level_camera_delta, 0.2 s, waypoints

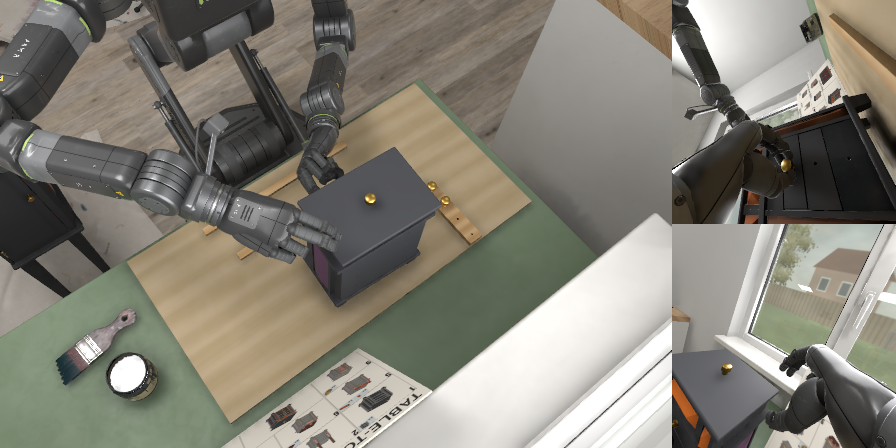R -26 799 362, 61 79 2, 71 -53 -47, 60, tips 15 9 125, 24 84 125, 7 84 126, -10 40 66, -22 39 59. L 17 951 502, 60 3 -80, 74 34 58, 12, tips 15 -33 124, 24 -60 125, 6 -60 125, -10 -41 65, -21 -39 59. Base. Camera 1887, 1 90 43, 100 -1 0

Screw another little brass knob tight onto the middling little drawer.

R500500500500500500501t500500500i500500500m500500500r500500500l500500500 L498499499511501482488t501488497i500504499m500504498r500500497l501500497 B500500500
